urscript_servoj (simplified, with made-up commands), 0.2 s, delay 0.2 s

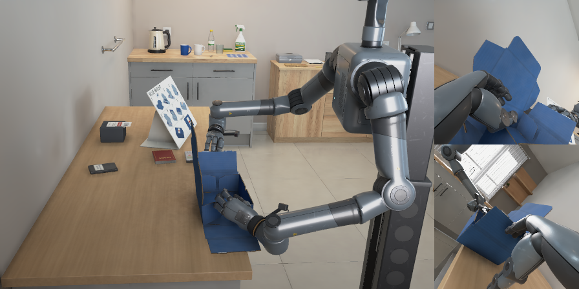R joints 25 38 -21 72 119 -78 -95, 539 -151 892, 4 61 -79, -6 79 61, 96, tips 17 -13 122, 29 102 125, 6 107 125, -18 107 121. L joints -18 13 4 93 130 -53 -50, 456 151 887, 30 -95 -8, -87 -24 -43, 23, tips 21 -30 123, 26 -70 124, 6 -70 124, -15 -70 121. Torso joints 738. Base. Camera 384 1426 1519, 9 -94 -34, -99 -10 3
right: servoj([0.4316, 0.6631, -0.3626, 1.2590, 2.0697, -1.3675, -1.6513])
right: rq_move(0)
right: set_thumb([0.017, -0.013, 0.122])
right: set_index([0.029, 0.102, 0.125])
right: set_middle([0.006, 0.107, 0.125])
right: set_ring([-0.018, 0.107, 0.121])
left: servoj([-0.3140, 0.2187, 0.0669, 1.6190, 2.2698, -0.9298, -0.8796])
left: rq_move(193)
left: set_thumb([0.021, -0.030, 0.123])
left: set_index([0.026, -0.070, 0.124])
left: set_middle([0.006, -0.070, 0.124])
left: set_ring([-0.015, -0.070, 0.121])
set_torso([0.738])
set_base([0.000, 0.000, 0.0000])

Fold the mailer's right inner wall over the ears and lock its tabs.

right: servoj([0.5570, 0.5494, -0.3857, 1.0527, 2.0875, -1.5285, -1.7463])
right: set_index([0.030, 0.107, 0.123])
right: set_ring([-0.018, 0.106, 0.121])
left: servoj([-0.3137, 0.2115, 0.0734, 1.6003, 2.2715, -0.9400, -0.8932])
left: rq_move(175)
left: set_thumb([0.017, -0.024, 0.124])
left: set_index([0.025, -0.069, 0.125])
left: set_ring([-0.015, -0.071, 0.121])
set_base([0.000, 0.000, 0.0005])
